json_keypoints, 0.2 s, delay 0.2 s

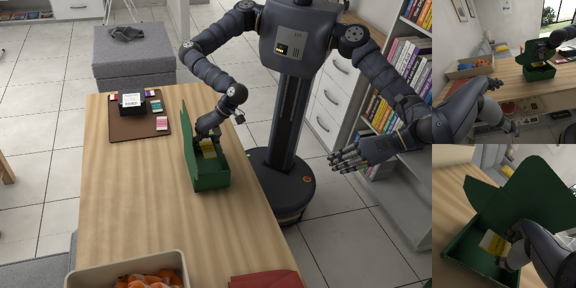R 609 -88 127, 0 -1 -100, 70 -71 0, 26, tips 16 18 124, 16 73 126, 6 45 63, -10 43 56, -22 41 51. L 562 362 264, -18 -47 -86, -81 57 -14, 96, tips 15 12 123, 21 -106 124, 4 -106 125, -13 -107 122, -28 -104 102. Base. Camera 1366 372 927, -65 -36 -67, -51 86 3
{"right": {"points": [609.7, -86.9, 247.0, 593.1, -71.3, 126.9, 625.4, -103.9, 127.0], "thumb": [15.9, 18.1, 124.2], "index": [15.9, 72.9, 125.8], "middle": [6.4, 45.1, 63.0], "ring": [-10.1, 42.6, 56.1], "little": [-22.0, 41.4, 50.6]}, "left": {"points": [583.5, 418.5, 367.2, 515.2, 394.9, 255.2, 609.0, 328.8, 272.0], "thumb": [15.0, 12.0, 123.1], "index": [21.1, -105.7, 124.2], "middle": [4.0, -106.2, 125.3], "ring": [-12.5, -106.9, 121.5], "little": [-28.1, -104.4, 102.2]}, "base": [0.0, 0.0, 0.000]}

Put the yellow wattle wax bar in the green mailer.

{"right": {"points": [617.5, -80.6, 246.6, 606.9, -69.8, 126.6, 628.7, -91.8, 126.7], "thumb": [18.0, 41.8, 118.3], "index": [18.1, 49.7, 119.4], "middle": [6.5, 45.2, 63.0], "ring": [-10.2, 42.8, 56.1], "little": [-21.7, 41.4, 50.5]}, "left": {"points": [583.0, 418.0, 367.8, 514.7, 394.5, 255.8, 608.4, 328.3, 272.6], "index": [21.1, -105.6, 124.2], "ring": [-12.6, -106.9, 121.5]}}
